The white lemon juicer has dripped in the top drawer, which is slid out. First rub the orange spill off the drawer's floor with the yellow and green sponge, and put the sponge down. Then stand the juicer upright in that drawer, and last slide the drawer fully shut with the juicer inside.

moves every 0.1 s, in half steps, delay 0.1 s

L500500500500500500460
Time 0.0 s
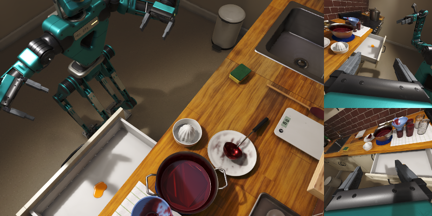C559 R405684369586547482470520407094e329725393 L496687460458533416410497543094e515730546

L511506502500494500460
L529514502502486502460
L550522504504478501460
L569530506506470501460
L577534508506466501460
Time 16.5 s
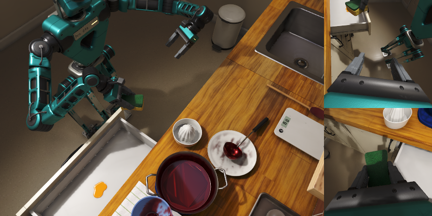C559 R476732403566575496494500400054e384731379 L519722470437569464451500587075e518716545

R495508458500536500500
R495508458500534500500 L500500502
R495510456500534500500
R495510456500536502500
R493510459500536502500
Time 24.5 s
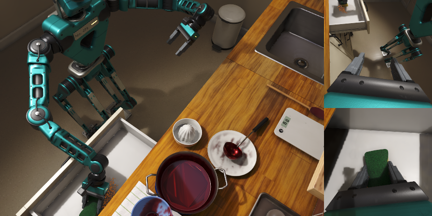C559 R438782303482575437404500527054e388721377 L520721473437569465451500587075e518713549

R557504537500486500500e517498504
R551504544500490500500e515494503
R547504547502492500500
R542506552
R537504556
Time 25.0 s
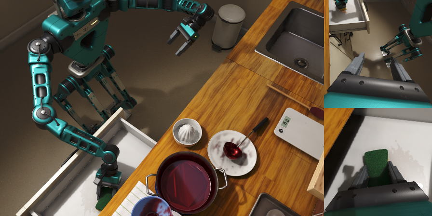C559 R453782315488575435401500517054e394720378 L520722473437569465451500587075e518713549

R529504559500504500500
R521504561500508500500
R503506559502514500500
R486506556502520500500
R477504554502522500500
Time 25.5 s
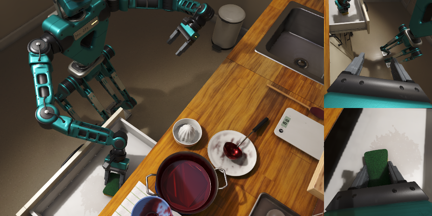C559 R456782329484575436403500525054e396721379 L520722473437569465451500587075e518713549

R477504552502522500500
R479506543502518502500
R482506532502514502500
R490506519
hold
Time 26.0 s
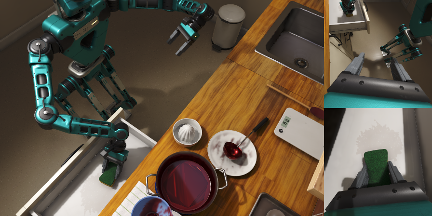C559 R452782340474575440408501540054e395722378 L520722473437569465451500587075e518713549

R497504503500502502500
hold
hold
R501482506502500500500
R507458513502498500500
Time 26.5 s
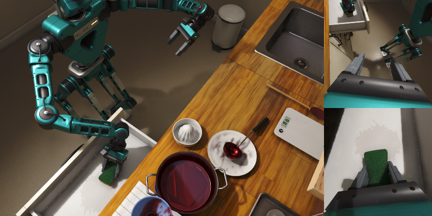C559 R452780341473575440409500541054e395722378 L520722473437569465451500587075e518713549

R517432521500492500500
R525416529500486500500
R532412536500476500500
R538414543500470500500e501454496
R543418546500466500500e508456498
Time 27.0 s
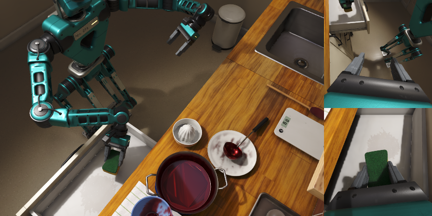C559 R458761348483576437404500527054e394715377 L520722473437569465451500587075e518713549

R547422547500466502500
R554430550500466502500
R560436552500464500500
R565444553500464500500
R569450555500466500500
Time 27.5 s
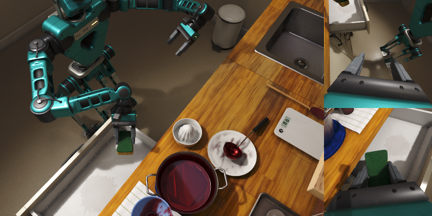C559 R475740364506576435401499490054e401704379 L520721473437569465451500587075e518713549

R576456557500466498500
R578462559500464500500
R582468558500464500500
R585474559500466500500
R587478561500466500500
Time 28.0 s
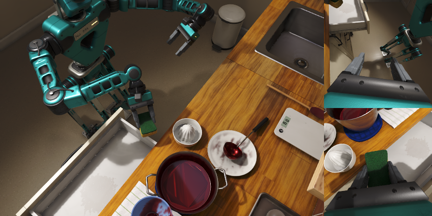C559 R494730378525576440408499461054e411700384 L520722473437569465451500587075e518713549

R587478561500466498500
R586482559500464498500
R588486557500464500500
R590492554500464500500
R591498552502464498500
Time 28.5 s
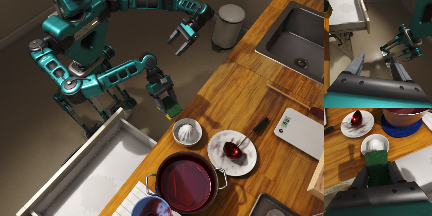C559 R519725395544576451426499432054e426697394 L520722473437569465451500587075e518713549

R594512545502464498500
R594524537500466498500
R586538526500470500500
R571550517500474500500
R551558507500484498500
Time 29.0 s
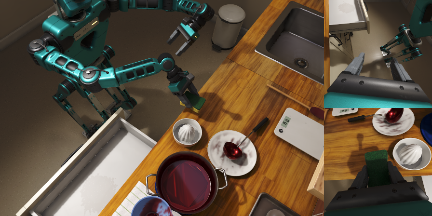C559 R544731405556576468451500413054e440700409 L520722473437569465451500587075e518713549

R532558497500492498500
R519550492
R510538492
R505520495
hold
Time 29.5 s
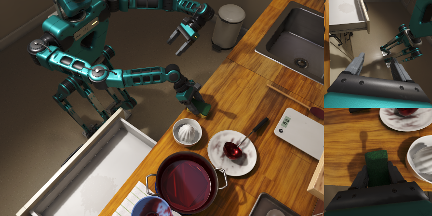C559 R551744404559575471456500410054e445707418 L520722473437569465451500587075e518713549

hold
R500502500500500500521
hold
hold
hold
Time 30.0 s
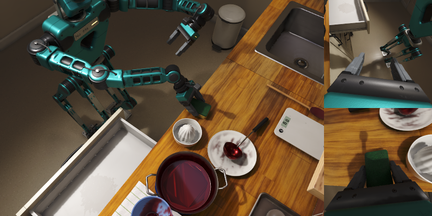C559 R551744404559575471456500410075e445707418 L520722473437569465451500587075e518714549

R498496500
R494478501
R490458500
R479442490502502500500
R468434474502504498500
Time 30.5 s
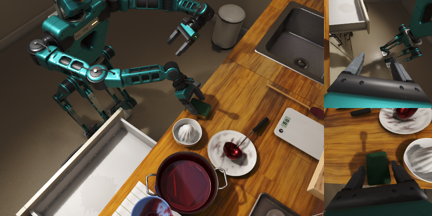C559 R548736404559575471456500410075e443703414 L520722473437569465451500587075e518714549

R457440454502504498500
R450452439503504495500
R444466430503506495500
R443476424503508495500
R443488424503508495500
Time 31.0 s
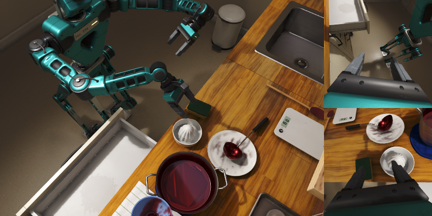C559 R535724389561574470452504413075e432700400 L520722473437569465451500587075e518714549

R441500425503506495500
R444508428503506497500
R452510437503506497500
R466512454502504498500
R477510468
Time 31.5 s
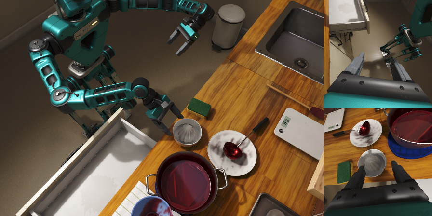C559 R520725369562572468446508416075e414703385 L520722473437569465451500587075e518714549

R488504484
hold
hold
R507502494500504500460
R514504489500506500460
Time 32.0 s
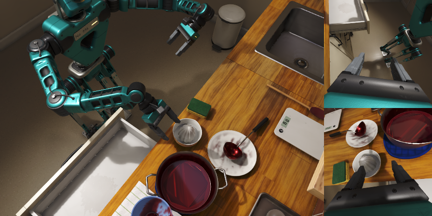C559 R518726367561572468446508416075e413703384 L520722473437569465451500587075e518714549

R517506486500506500460
R517508484500506500500
R517512484500506500460
R517514486500506498466
R515518486500506498500
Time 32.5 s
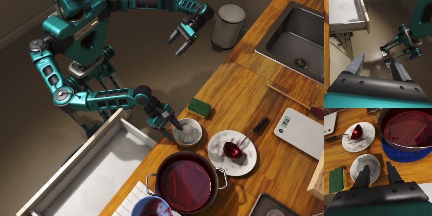C559 R523728363560572464441509420043e418703387 L520722473437569465451500587075e518714549

R514524489500504500500
R512530491
R509532494
R507534494
R505534495
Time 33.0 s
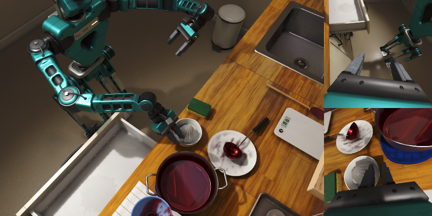C559 R526736361559572463439509421023e422706390 L520722473437569465451500587075e518714549

R505532495
R503528497
R502516498
R502504500
hold
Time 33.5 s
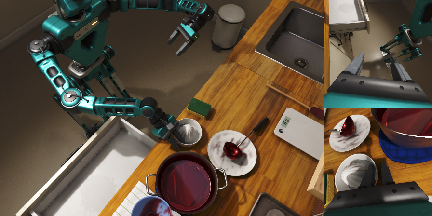C559 R527742359559572463439509421023e422710390 L520722473437569465451500587075e518714549

hold
R500500500500502500477
hold
hold
hold
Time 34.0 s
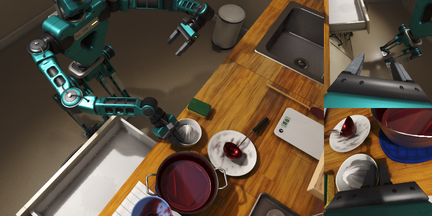C559 R528742360559572462439509422008e423710391 L520722473437569465451500587075e518714549

hold
hold
R498498500
R498480502502498498500
R495460505505498497500
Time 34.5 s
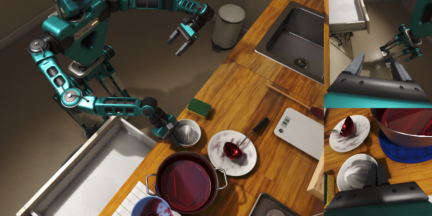C559 R527742360559572463439509421008e423710390 L520722473437569465451500587075e518714549

R485446514505500497500
R474444520505502495500
R473456518
R480472512
R491488508
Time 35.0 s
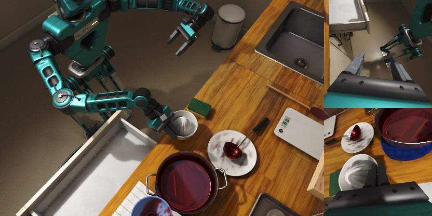C559 R522730364561571465439514422008e417706387 L520722473437569465451500587075e518714549

hold
R500498500
hold
R496498499500498500500
R476500495500494500500e472498484
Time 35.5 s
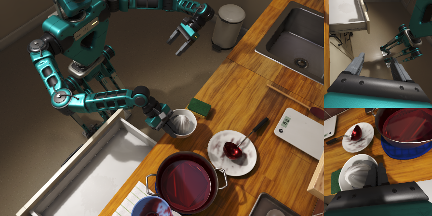C559 R522729364561571465439514422008e416705386 L520722473437569465451500587075e518714549

R452500488500488500500e444500469
R430504478502480500500
R414510472502476500500
R406516465500476500500
R408518463500474500500
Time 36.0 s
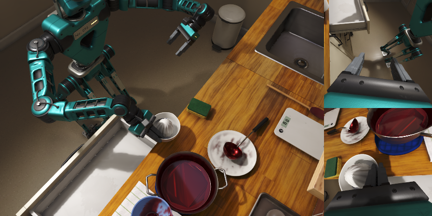C559 R504730359566571475452513413008e399707378 L520722473437569465451500587075e518713549

R411522458502474500500
R414526453502474500500
R416532451500474500500
R420538450500474500500
R426550453500476500500
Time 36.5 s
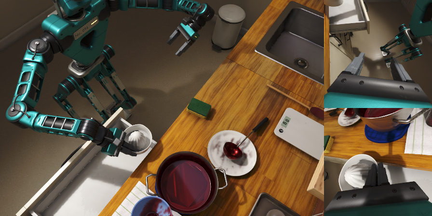C559 R480738347570571492475513404008e375712375 L520722473437569465451500587075e518713549

R436564459500480500500
R454582469500486500500
R473594481500492500500
R488600492
R496598499
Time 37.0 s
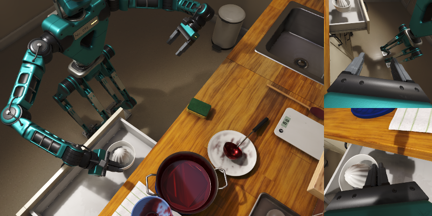C559 R467762338570571502489514402008e366720376 L520722473437569465451500587075e518713549

R498586500
R500568502
R500548502
R500532502
R500516500
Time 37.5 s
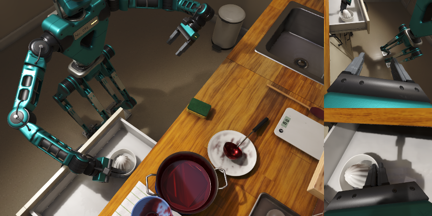C559 R467779338570571502489514402008e368727378 L520722473437569465451500587075e518713549

hold
hold
R498506500500498500514
hold
hold
